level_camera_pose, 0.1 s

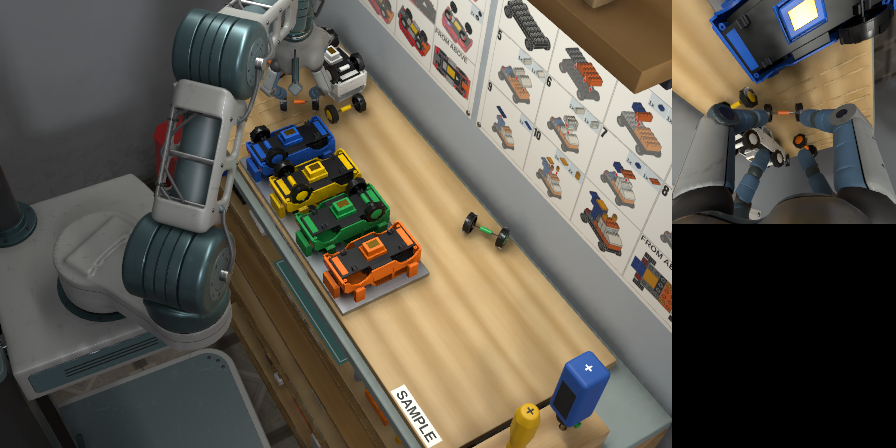R -65 1021 1166, -1 94 34, -72 -24 65, 62, tips 0 -41 158, 41 0 157, 0 40 157, -41 0 157. Base. Camera 1135, 0 78 63, 100 0 0
R484755542499594534428476565062t500500500i500500500m500500500r500500500 B500500500

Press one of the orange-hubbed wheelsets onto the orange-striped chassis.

R484761541499594534428476565062
